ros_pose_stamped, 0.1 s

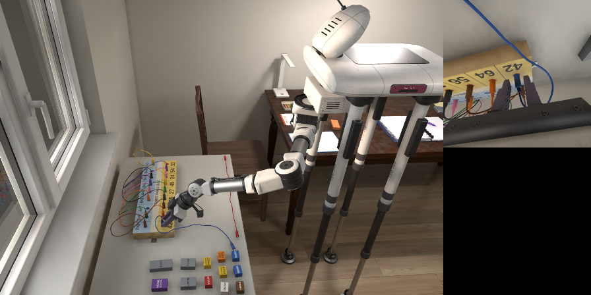R 859 236 828, 62 -1 -78, 2 100 1, 26. Base. Camera 735 1275 1907, -8 -82 -56, -100 8 2
pose: {position: {x: 0.8590, y: 0.2358, z: 0.8277}, orientation: {x: 0.009, y: 0.944, z: 0.000, w: 0.330}}
gripper: {position: 0.0260}
base: {forward: 0.0000, left: 0.0000, turn_left: 0.000}

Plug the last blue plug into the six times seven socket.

pose: {position: {x: 0.8280, y: 0.2408, z: 0.8664}, orientation: {x: 0.043, y: 0.957, z: -0.009, w: 0.287}}
